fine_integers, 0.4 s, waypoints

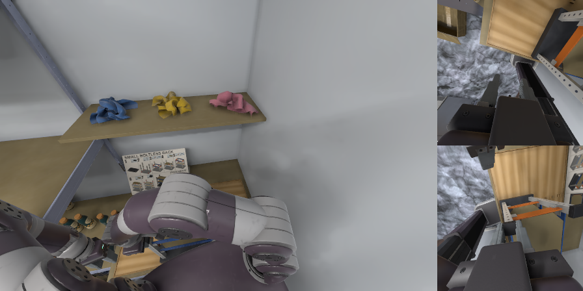R 253 196 350, 14 5 -99, 98 -14 13, 26. L 254 361 271, -13 -11 -99, 1 -99 11, 44. Base. Camera 19 -22 998, 69 -23 -69, -32 -95 0
25323,19577,34993,23205,20299,2135,2626,25353,36089,27066,30230,84,-1966,4401,0,0,0

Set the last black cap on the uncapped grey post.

25404,19436,34416,24630,21282,2471,16,25388,36028,27079,30239,85,-1978,4401,9,-1,0
